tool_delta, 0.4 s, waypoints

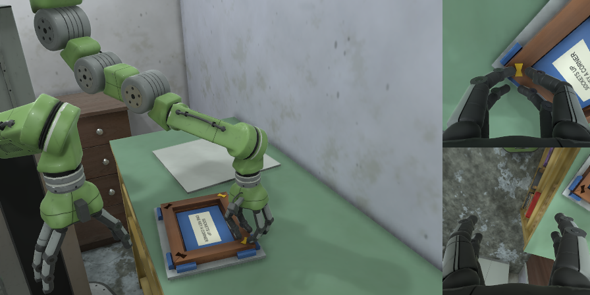R -265 448 535, 0 100 0, 73 0 69, 126, tips 18 -74 147, 18 74 147, -18 74 147, -18 -74 147. L 39 607 790, 0 100 -1, -86 1 52, 14, tips 18 21 145, 18 -9 145, -18 -18 146, -18 10 145. Base. Camera 653, -2 42 91, 100 5 0

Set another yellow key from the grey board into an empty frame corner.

R500500500500500500500 L479514476499500494486t500489498i500504495m500514494r500494495
